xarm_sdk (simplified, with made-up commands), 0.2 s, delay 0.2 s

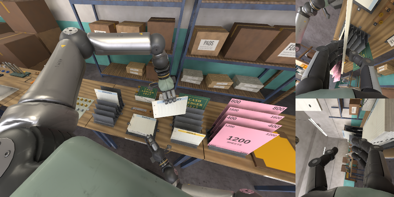R 348 126 152, 53 83 15, 20 5 -98, 35, tips 0 -27 145, 23 26 147, 0 26 147, -23 25 147. L 521 72 383, -11 -37 -92, 85 45 -28, 0, tips 0 9 143, 23 -8 147, 0 -8 147, -23 -9 146. Base. Camera 127 33 820, 60 27 -75, 41 -91 0
right.set_servo_cartesian([347.5, 125.9, 152.3, -81.0, -7.9, -33.7])
right.set_gripper_position(237)
right.move_thumb(0.0, -27.0, 144.7)
right.move_index(23.0, 25.7, 146.6)
right.move_middle(0.0, 25.9, 146.7)
right.move_ring(-23.0, 25.3, 146.8)
left.set_servo_cartesian([521.2, 72.2, 383.3, -163.1, 15.6, 122.6])
left.set_gripper_position(0)
left.move_thumb(0.0, 9.0, 143.3)
left.move_index(23.0, -7.8, 147.1)
left.move_middle(0.0, -8.3, 147.1)
left.move_ring(-23.0, -9.1, 146.4)
base.move(0.0, 0.0, 0.0)

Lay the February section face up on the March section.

right.set_servo_cartesian([345.4, 96.4, 173.3, -71.4, -13.8, -24.7])
right.set_gripper_position(238)
right.move_thumb(0.0, -27.2, 144.8)
right.move_index(23.0, 25.5, 146.7)
right.move_middle(0.0, 26.2, 146.8)
right.move_ring(-23.0, 25.2, 146.8)
left.set_servo_cartesian([474.2, 126.3, 366.3, -146.5, 13.5, 133.9])
left.move_thumb(0.0, -9.0, 134.4)
left.move_index(23.0, 7.9, 139.5)
left.move_middle(0.0, 9.5, 137.4)
left.move_ring(-23.0, 4.9, 139.3)
base.move(-0.1, -0.1, 0.0)
